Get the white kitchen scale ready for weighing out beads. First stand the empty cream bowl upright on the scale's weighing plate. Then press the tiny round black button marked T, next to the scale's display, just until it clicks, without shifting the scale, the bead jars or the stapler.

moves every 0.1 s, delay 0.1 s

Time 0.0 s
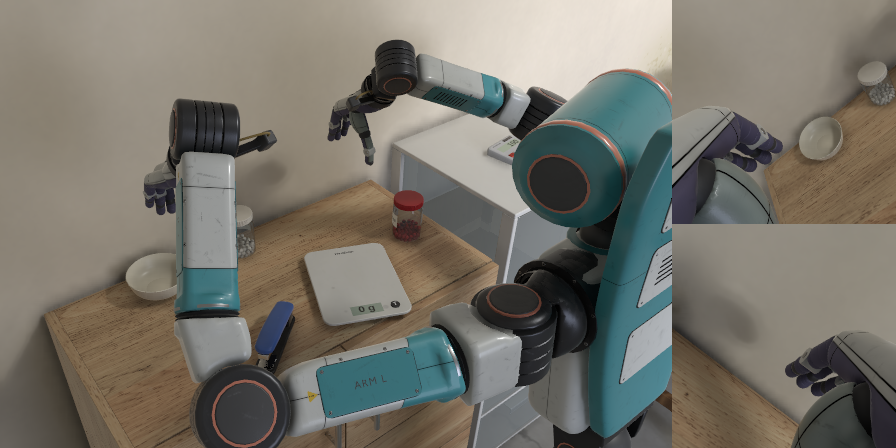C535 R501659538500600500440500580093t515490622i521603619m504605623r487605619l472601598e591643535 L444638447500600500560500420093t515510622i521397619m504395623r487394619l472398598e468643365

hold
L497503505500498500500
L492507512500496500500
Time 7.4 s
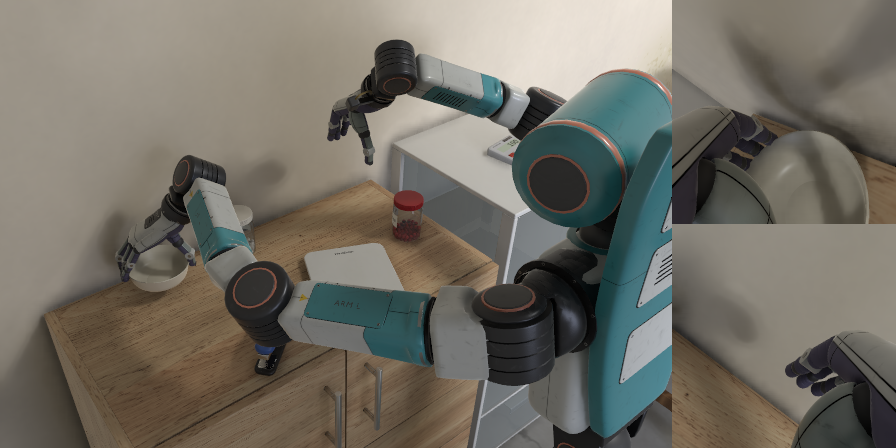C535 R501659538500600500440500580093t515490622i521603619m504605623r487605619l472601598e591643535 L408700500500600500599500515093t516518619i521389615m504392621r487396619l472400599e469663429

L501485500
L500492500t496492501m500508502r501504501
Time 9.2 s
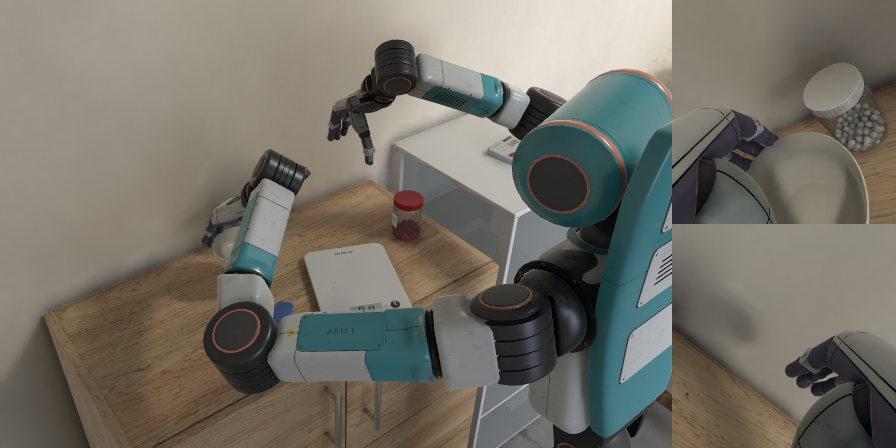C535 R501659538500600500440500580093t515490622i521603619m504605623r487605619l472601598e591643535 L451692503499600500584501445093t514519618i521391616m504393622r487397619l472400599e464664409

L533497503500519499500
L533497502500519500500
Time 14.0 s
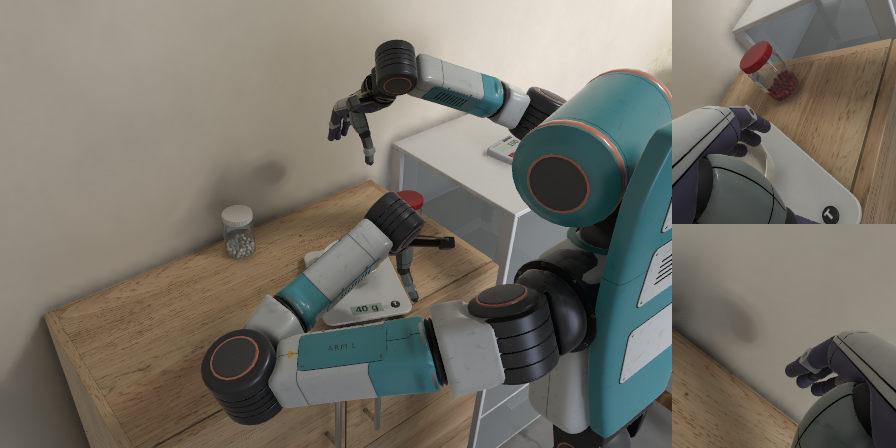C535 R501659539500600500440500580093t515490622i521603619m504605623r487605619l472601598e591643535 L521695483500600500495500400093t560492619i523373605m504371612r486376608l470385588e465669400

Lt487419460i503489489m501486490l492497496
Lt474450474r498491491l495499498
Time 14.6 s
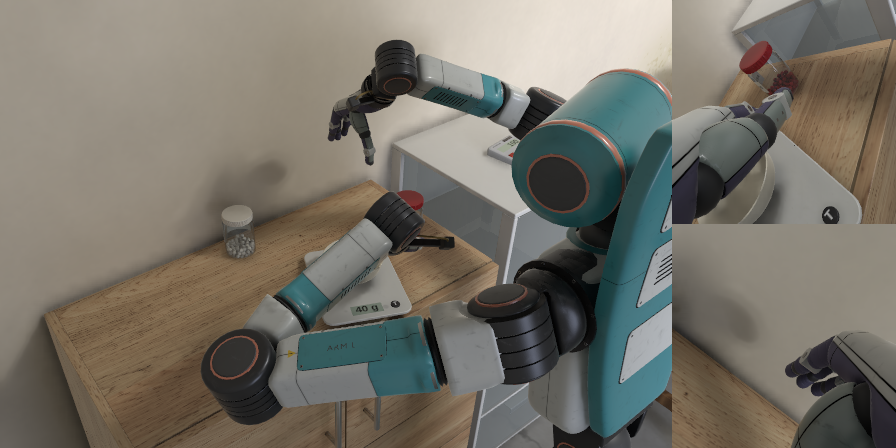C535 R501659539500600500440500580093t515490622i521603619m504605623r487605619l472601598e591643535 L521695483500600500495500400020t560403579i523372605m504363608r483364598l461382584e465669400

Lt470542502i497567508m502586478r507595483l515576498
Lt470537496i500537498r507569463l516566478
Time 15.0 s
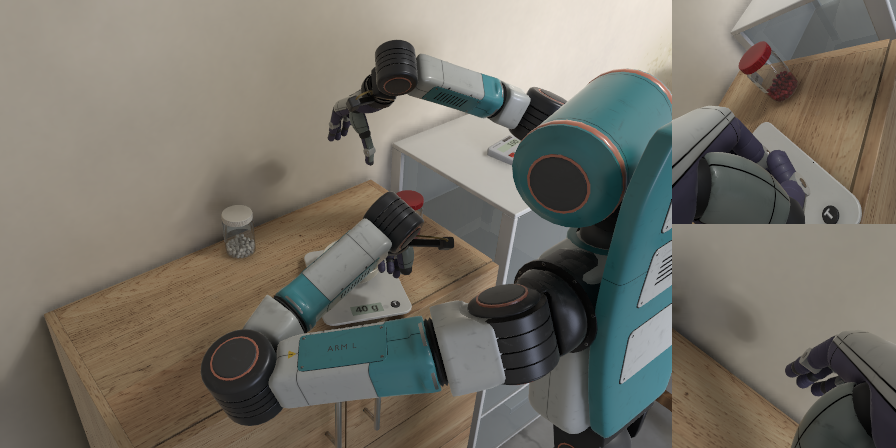C535 R501659539500600500440500580093t515490622i521603619m504605623r487605619l472601598e591643535 L521694483500600500494500400000t529447585i517445621m506459596r490465588l477462585e465668400

Lt496503496m501504493r501502494l502503493
L501504499t499502498i500503499m500503494
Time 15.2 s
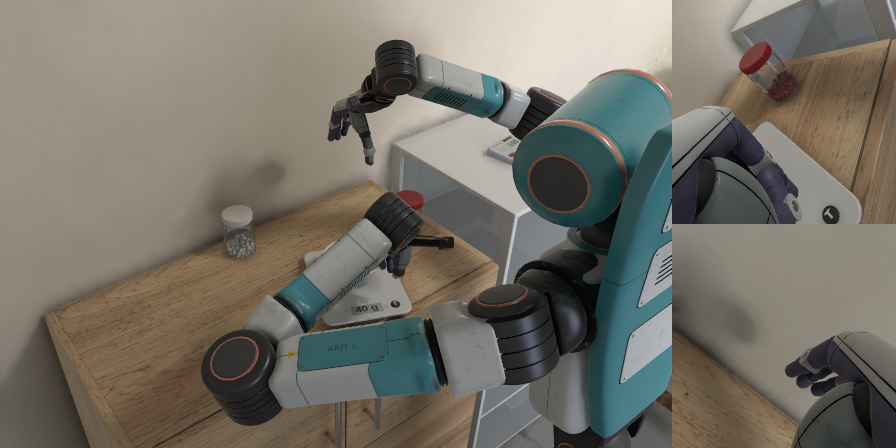C535 R501659539500600500440500580093t515490622i521603619m504605623r487605619l472601598e591643535 L521694483500600500494500400000t523454582i517446620m506461592r491468580l480466576e465668400

L501513499t498501498i501504499
L500522498l501500497
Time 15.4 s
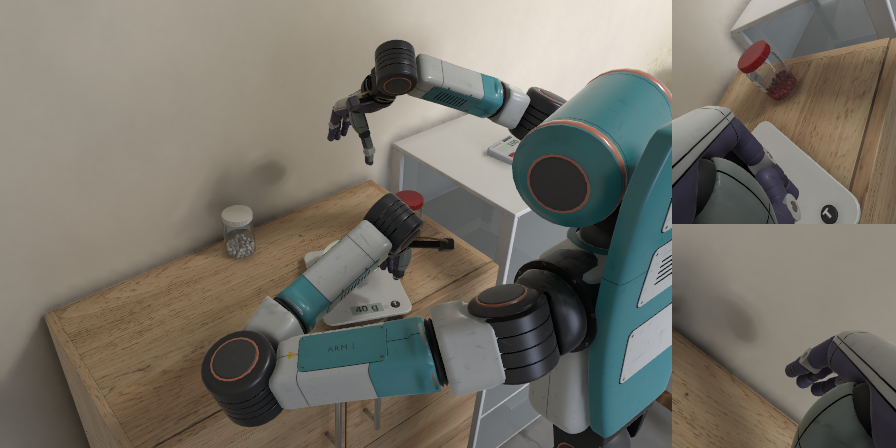C535 R501659539500600500440500580093t515490622i521603619m504605623r487605619l472601598e591643535 L521696483500600500494500400000t523454581i517448620m506463588r492468578l480468574e465669400

L500529498l501500497
L501527499
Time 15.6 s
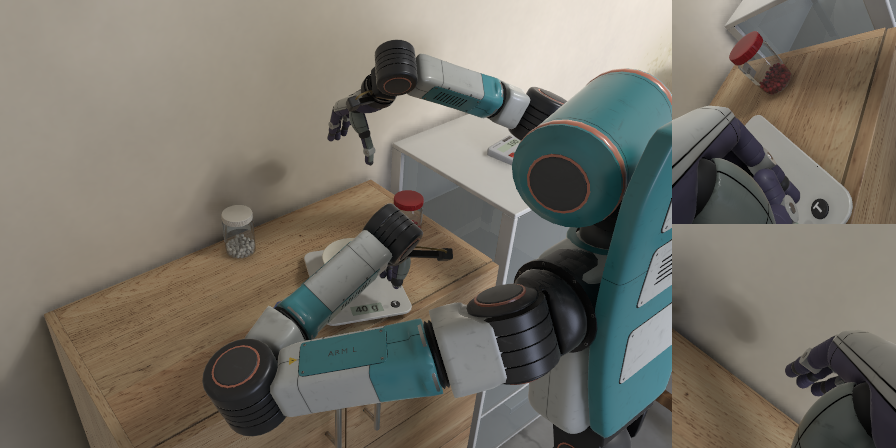C535 R501659539500600500440500580093t515490622i521603619m504605623r487605619l472601598e591643535 L521701482500600500494500400000t522455580i518450619m506463588r492468578l480468572e465671398

L500519499e502505494
L500511499
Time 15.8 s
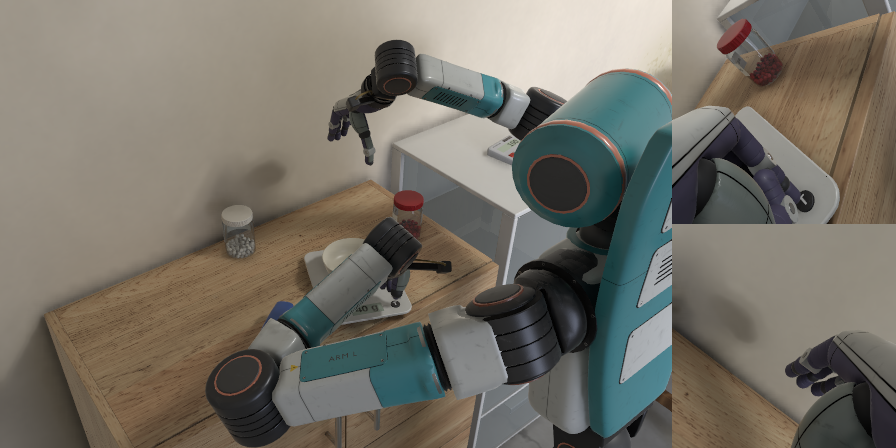C535 R501659539500600500440500580093t515490622i521603619m504605623r487605619l472601598e591643535 L521707482500600500494500400000t522455580i518450619m506463588r492468578l481468571e466674396

L500508500
L501505500
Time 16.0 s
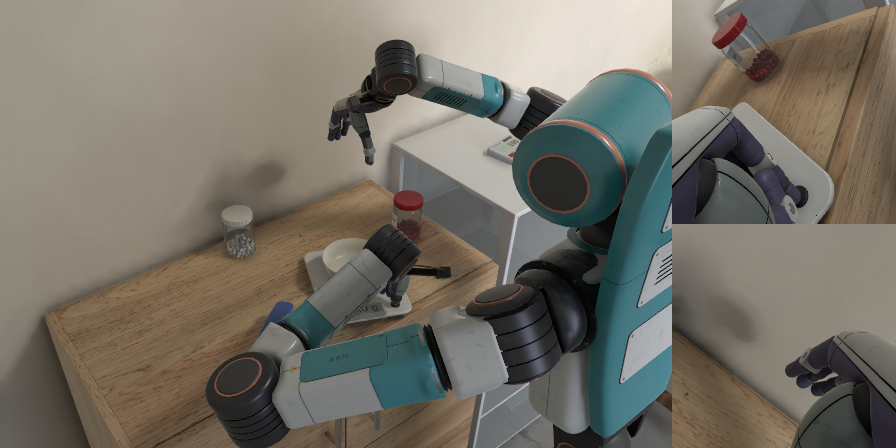C535 R501659538500600500440500580093t515490622i521603619m504605623r487605619l472601598e591643535 L521709482500600500494500400000t522455580i518450619m506463588r492468578l481468571e466674395

hold
hold
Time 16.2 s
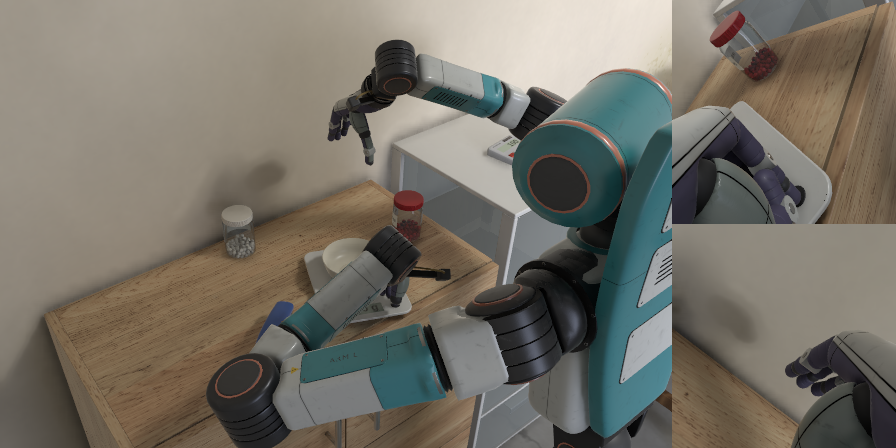C535 R501659539500600500440500580093t515490622i521603619m504605623r487605619l472601598e591643535 L521710482500600500494500400000t522455580i518451619m506463588r492468578l481468571e467675395

L500490499i499499500
L500478499
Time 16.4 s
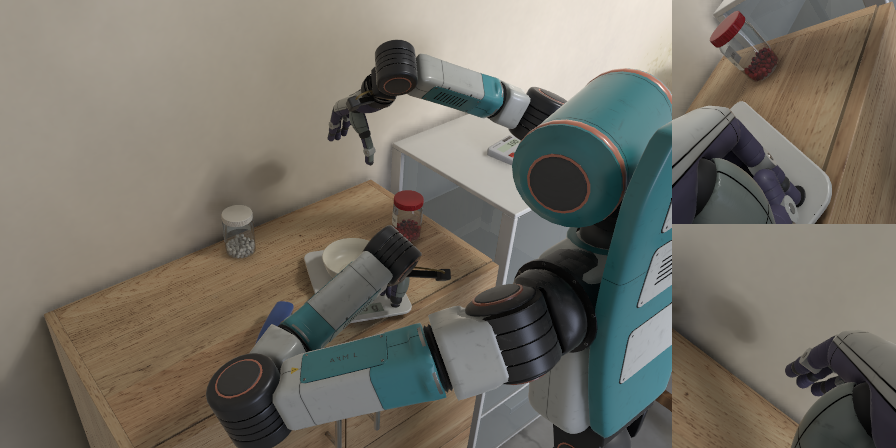C535 R501659539500600500440500580093t515490622i521603619m504605623r487605619l472601598e591643535 L521710482500600500494500400000t522455580i518451619m506463588r492468578l481468571e467675395

L500463500
L500453499500499500500
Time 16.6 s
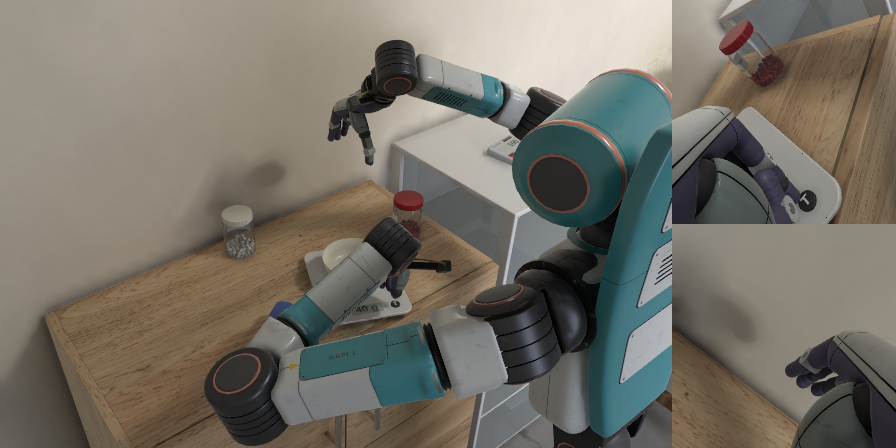C535 R501659539500600500440500580093t515490622i521603619m504605623r487605619l472601598e591643535 L521704482500600500494500400000t522455580i518450619m506463588r492468578l481468571e466673396

L494449497500498500500
L487451493500497500500
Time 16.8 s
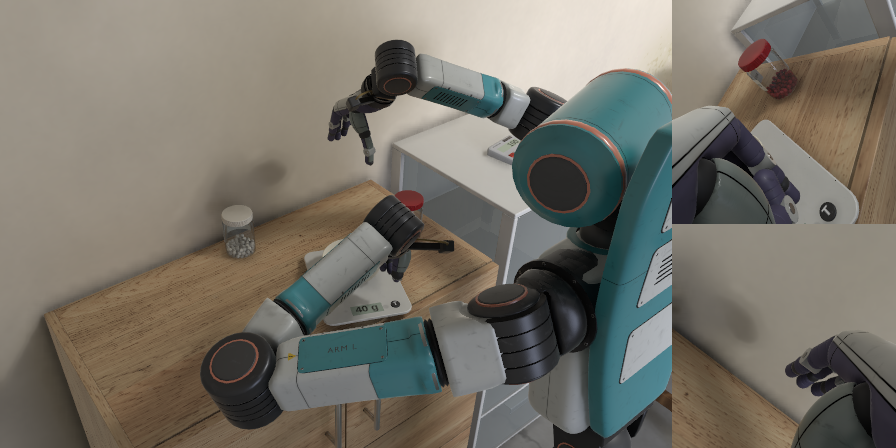C535 R501659539500600500440500580093t515490622i521603619m504605623r487605619l472601598e591643535 L521693482500600500495500400000t522455580i518450619m506463588r492468578l481468571e465669399

L476457487500495500500
L467465482500494500500
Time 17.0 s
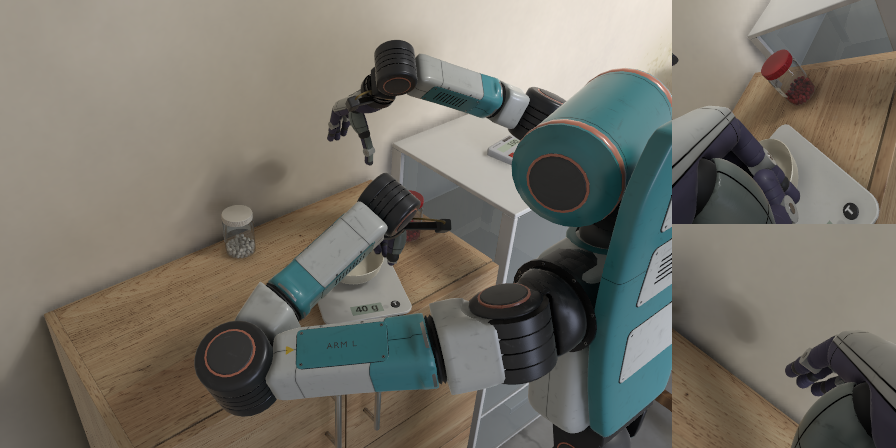C535 R501659539500600500440500580093t515490622i521603619m504605623r487605619l472601598e591643535 L517682480500600501498501400000t522455580i518450619m506463588r492468578l481468571e463663398

R500499499 L461474480499495500500
R500500501 L460481481499496500500
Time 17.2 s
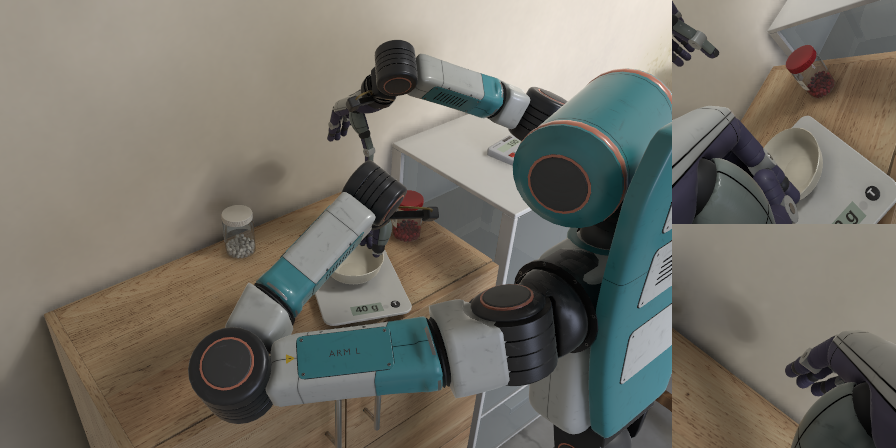C535 R501659538500600500440500580093t515490622i521603619m504605623r487605619l472601598e591643535 L509676476500600500503500400000t522455580i518450619m506463588r492468578l481468571e463658391

R501499500 L468486484500497500500
L478491489500498500500
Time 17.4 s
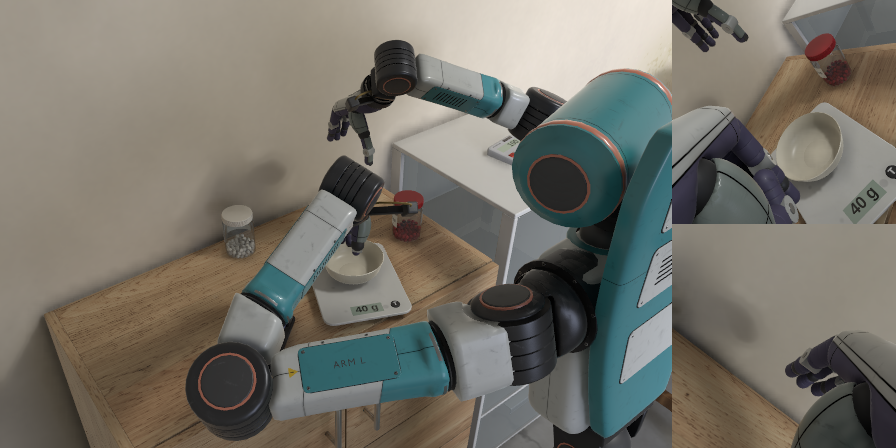C535 R501659538500600500440500580093t515490622i521603619m504605623r487605619l472601598e591643535 L500672472500600500506500400000t521455580i518450619m506463588r492468578l481468571e464655382

L489495495
R500500500 L497499498
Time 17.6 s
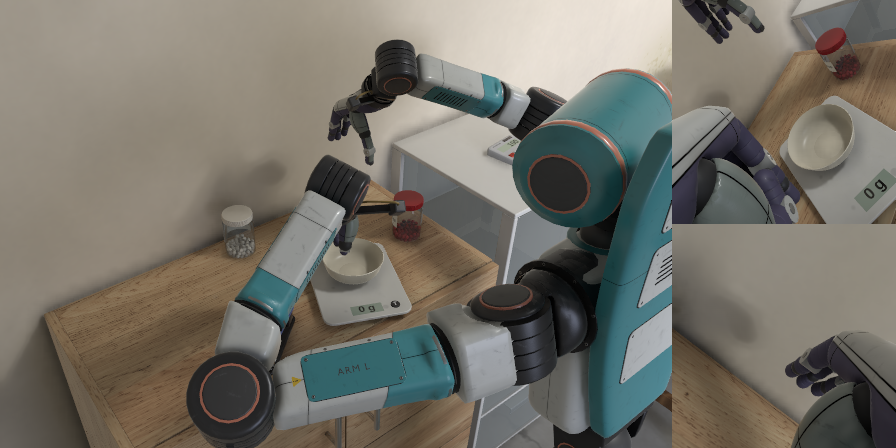C535 R501659538500600500440500580093t515490622i521603619m504605623r487605619l472601598e591643535 L496670470500600500507500400000t521455580i518450619m506463588r492468578l481468571e465653377

L500500499
hold
hold
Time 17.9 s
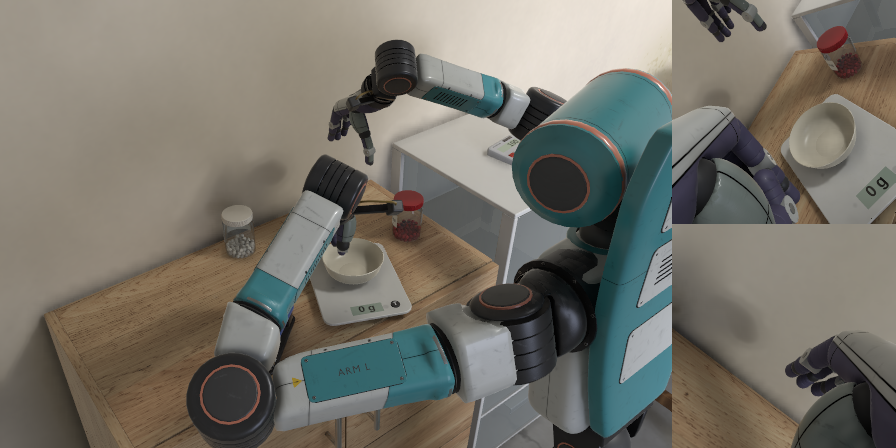C535 R501659538500600500440500580093t515490622i521603619m504605623r487605619l472601598e591643535 L496670470500600500507500400000t521455580i518450619m506463588r492468578l481468571e465653376

hold
hold
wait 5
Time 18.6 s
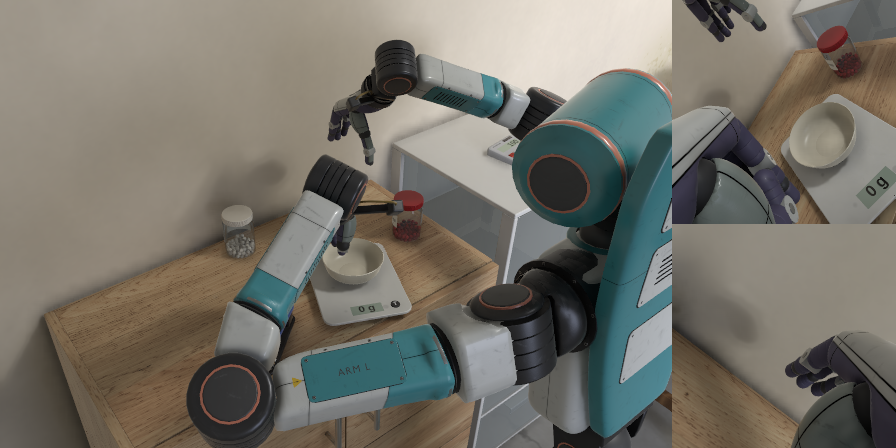C535 R501659538500600500440500580093t515490622i521603619m504605623r487605619l472601598e591643535 L496670470500600500507500400000t521455580i518450619m506463588r492468578l481468571e465653376

hold
hold
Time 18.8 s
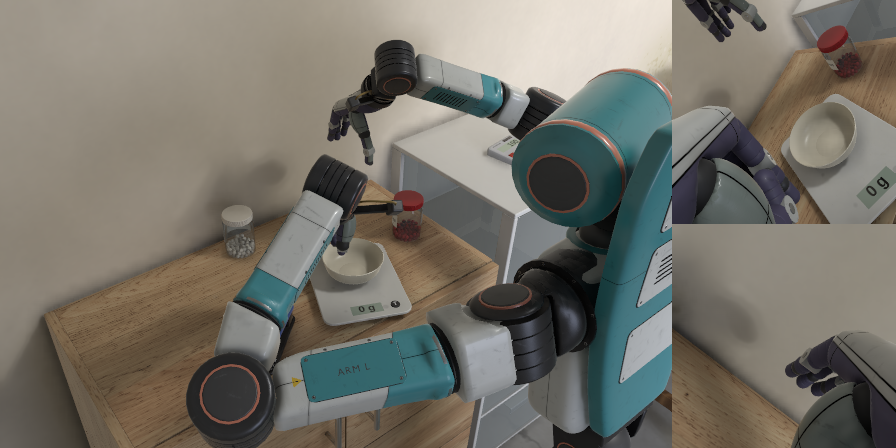C535 R501659539500600500440500580093t515490622i521603619m504605623r487605619l472601598e591643535 L496670470500600500507500400000t521455580i518450619m506463588r492468578l481468571e465653376

R501498499
R500499500
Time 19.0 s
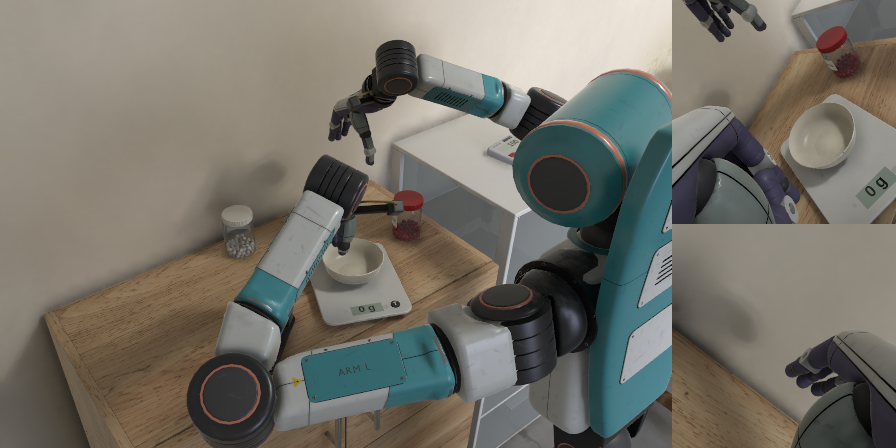C535 R502659538500600500440500580093t515490622i521603619m504605623r487605619l472601598e591643535 L496670470500600500507500400000t521455580i518450619m506463588r492468578l481468571e465653376

R499500500
hold
hold
R500500500
hold
R501499500
done
